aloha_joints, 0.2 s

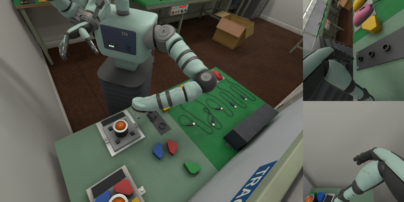R joints 140 45 -90 131 109 -111 -134, 384 3 459, 68 51 -53, 60 -80 0, 81, tips 13 -10 103, 18 89 104, 3 90 105. L joints 68 63 -86 114 143 -98 -104, 282 204 79, -3 -20 -98, 99 -14 0, 81, tips 13 11 103, 18 -88 105, 4 -89 105. Torso joints 358. Base. Camera 726 307 742, -62 -9 -78, -25 96 9
[1.182, 1.091, -1.509, 1.989, 2.499, -1.718, -1.811, 1.00, 0.013, 0.011, 0.103, 0.018, -0.088, 0.105, 0.004, -0.089, 0.105, 2.445, 0.786, -1.577, 2.288, 1.906, -1.942, -2.334, 1.00, 0.013, -0.010, 0.103, 0.018, 0.089, 0.104, 0.003, 0.090, 0.105, 0.358, 0.000, 0.000, 0.000]

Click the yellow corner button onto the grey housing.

[1.182, 1.093, -1.508, 1.995, 2.496, -1.715, -1.809, 1.00, 0.013, 0.011, 0.103, 0.018, -0.089, 0.105, 0.004, -0.089, 0.105, 2.449, 0.786, -1.577, 2.292, 1.910, -1.943, -2.330, 1.00, 0.013, -0.010, 0.103, 0.018, 0.089, 0.104, 0.003, 0.090, 0.105, 0.358, -0.011, -0.004, 0.093]
